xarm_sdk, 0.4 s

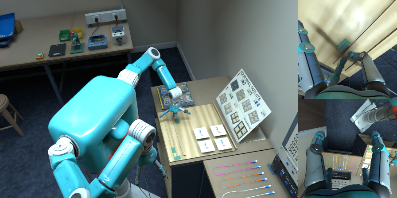R 382 -172 1314, 0 0 -100, 0 100 0, 126, tips 0 -73 123, 72 0 123, 0 72 123, -72 0 123. L 215 476 877, 0 -1 -100, 54 -84 1, 6, tips 0 10 123, 102 0 103, 0 -9 124, -99 0 106. Base. Camera 682 -598 2170, -38 62 -69, 88 47 -7
right.set_servo_cartesian([381.7, -172.1, 1314.2, -179.9, -0.2, -180.0])
right.set_gripper_position(850)
right.move_thumb(0.0, -72.6, 123.2)
right.move_index(72.4, 0.0, 123.3)
right.move_middle(0.0, 72.4, 123.3)
right.move_ring(-72.4, 0.0, 123.3)
left.set_servo_cartesian([214.7, 475.7, 876.7, 179.7, 0.3, 32.9])
left.set_gripper_position(42)
left.move_thumb(0.0, 10.3, 123.3)
left.move_index(101.6, 0.0, 103.1)
left.move_middle(0.0, -9.4, 123.6)
left.move_ring(-98.5, 0.0, 106.2)
base.move(0.0, 0.0, 0.0)

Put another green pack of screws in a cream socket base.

left.set_servo_cartesian([214.7, 475.7, 876.6, 179.6, 0.3, 32.9])
left.set_gripper_position(113)
left.move_thumb(0.0, 16.7, 122.8)
left.move_index(101.5, 0.0, 103.3)
left.move_middle(0.0, -13.4, 123.6)
left.move_ring(-98.1, 0.0, 106.6)
base.move(0.0, 0.1, 0.0)
